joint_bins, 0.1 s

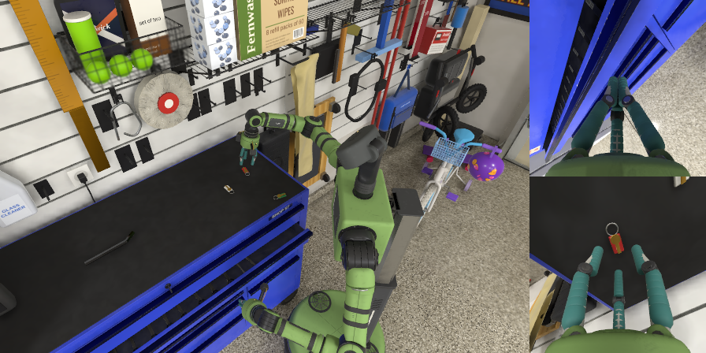R joints 86 65 -67 89 -90 97 -115, 515 -372 328, 18 11 -98, 64 74 20, 49. L joints -6 41 -8 110 -114 51 -66, 466 208 82, 53 -56 -64, -85 -38 -37, 2. Torso joints 814. Camera 287 843 1376, 9 -73 -68, -99 -10 -2

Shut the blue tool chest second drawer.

130 121 125 121 125 134 119 121 130 127 127 127 127 128 128 0 128
